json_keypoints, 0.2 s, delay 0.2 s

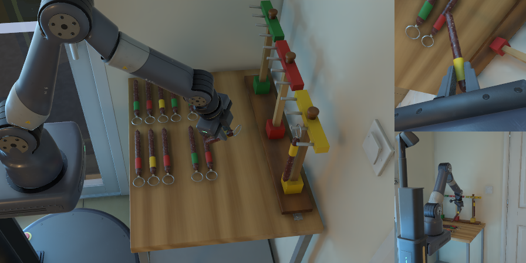R 582 23 180, 35 15 -92, 50 81 32, 17. Base. Camera 412 -746 1078, 8 65 -75, 99 -11 1
{"arm": {"points": [540.2, 5.8, 290.8, 573.1, 8.2, 173.9, 591.6, 38.2, 185.6]}, "base": [0.0, 0.0, 0.000]}

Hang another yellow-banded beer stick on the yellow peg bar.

{"arm": {"points": [556.1, 7.8, 317.3, 609.1, -1.0, 208.6, 619.8, 31.4, 216.9]}}
